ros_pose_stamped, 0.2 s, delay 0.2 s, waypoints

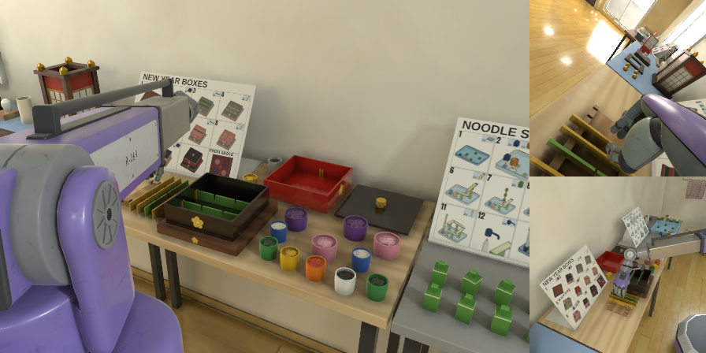R 681 430 83, 0 -1 -100, 3 100 -1, 15, tips 15 33 121, 21 62 123, 5 62 123, -12 62 119, -28 64 108. Base. Camera -119 -336 619, 79 42 -45, 47 -88 0
pose: {position: {x: 0.6815, y: 0.4297, z: 0.0826}, orientation: {x: -0.017, y: -1.000, z: 0.003, w: 0.001}}
gripper: {position: 0.0145}
thumb: {thumb_x: 0.0145, thumb_y: 0.0327, thumb_z: 0.1214}
index: {index_x: 0.0209, index_y: 0.0621, index_z: 0.1227}
middle: {middle_x: 0.0045, middle_y: 0.0624, middle_z: 0.1233}
ring: {ring_x: -0.0122, ring_y: 0.0621, ring_z: 0.1194}
little: {little_x: -0.0275, little_y: 0.0643, little_z: 0.1080}
base: {forward: 0.0000, left: 0.0000, turn_left: 0.000}

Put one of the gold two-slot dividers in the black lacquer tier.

pose: {position: {x: 0.6847, y: 0.4450, z: 0.0606}, orientation: {x: 0.031, y: -1.000, z: 0.002, w: -0.001}}
gripper: {position: 0.0156}
index: {index_x: 0.0211, index_y: 0.0625, index_z: 0.1230}
middle: {middle_x: 0.0045, middle_y: 0.0625, middle_z: 0.1233}
ring: {ring_x: -0.0122, ring_y: 0.0622, ring_z: 0.1194}
base: {forward: 0.0005, left: 0.0006, turn_left: 0.000}
